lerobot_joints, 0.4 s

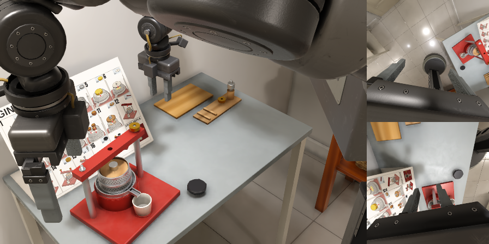R joints 90 46 -109 110 -72 -7 99, 467 -320 248, 0 0 -100, -81 59 0, 42. L joints 131 29 -127 95 -73 34 150, 547 282 518, 0 0 -100, 0 -100 0, 110. Torso joints 936. Base. Camera 375 672 909, 2 -79 -61, -100 -1 -2
{"right_j1.pos": 89.5, "right_j2.pos": 45.6, "right_j3.pos": -108.8, "right_j4.pos": 110.1, "right_j5.pos": -72.1, "right_j6.pos": -7.0, "right_j7.pos": 99.4, "right_grip.pos": 38, "left_j1.pos": 130.8, "left_j2.pos": 28.8, "left_j3.pos": -126.8, "left_j4.pos": 94.8, "left_j5.pos": -72.6, "left_j6.pos": 33.7, "left_j7.pos": 149.6, "left_grip.pos": 100, "t1.pos": 935.7, "forward.pos": 0.0, "left.pos": 0.0, "turn_left.pos": 0.0}

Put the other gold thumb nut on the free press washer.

{"right_j1.pos": 89.4, "right_j2.pos": 62.0, "right_j3.pos": -112.0, "right_j4.pos": 116.7, "right_j5.pos": -69.9, "right_j6.pos": -10.3, "right_j7.pos": 100.0, "right_grip.pos": 38, "left_j1.pos": 130.6, "left_j2.pos": 28.8, "left_j3.pos": -126.8, "left_j4.pos": 95.0, "left_j5.pos": -72.4, "left_j6.pos": 33.4, "left_j7.pos": 149.9, "left_grip.pos": 100, "t1.pos": 938.0, "forward.pos": 0.0, "left.pos": -0.1, "turn_left.pos": 0.0}
